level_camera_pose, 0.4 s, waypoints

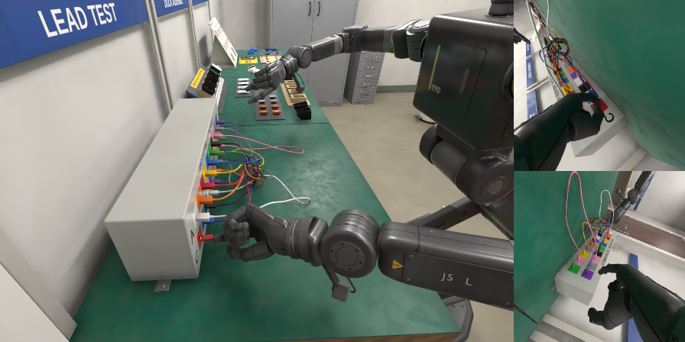R -31 280 883, -94 34 -3, 3 0 -100, 39, tips 15 21 124, 29 110 121, 6 40 64, -10 37 59, -22 37 55. L -76 368 294, -94 25 -24, 18 -22 -96, 0, tips 33 -78 95, 29 -110 121, 5 -40 64, -10 -38 58, -22 -38 54. Base. Camera 431, -1 56 83, 100 2 0
R492570471406534497503500400039t500500500i500500500m500500500r500500500l500500500 L481592324406525476518478404000t500500500i500500500m500500500r500500500l500500500 B500500500

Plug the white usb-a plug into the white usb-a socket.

Rl501500500 L480591322406524475520478405000i497502501
